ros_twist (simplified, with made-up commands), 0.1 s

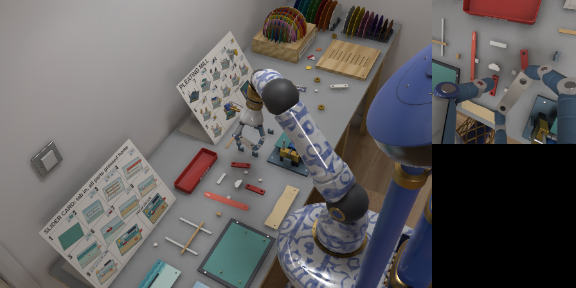R 495 -186 160, 11 35 -93, -28 -89 -37, 62, tips 0 -24 143, 43 17 146, -44 17 146. Base. Camera -65 696 1290, 42 -54 -73, -84 -53 -9

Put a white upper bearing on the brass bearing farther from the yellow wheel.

twist: {linear: {x: -0.230, y: -0.158, z: 0.030}, angular: {x: -0.07, y: -0.02, z: 0.55}}
gripper: {position: 0.046}
thumb: {thumb_x: 0.000, thumb_y: 0.000, thumb_z: 0.000}
index: {index_x: 0.000, index_y: 0.000, index_z: 0.000}
middle: {middle_x: 0.000, middle_y: 0.000, middle_z: 0.000}
cmd_vel: {linear: {x: 0.000, y: 0.000}, angular: {z: 0.00}}
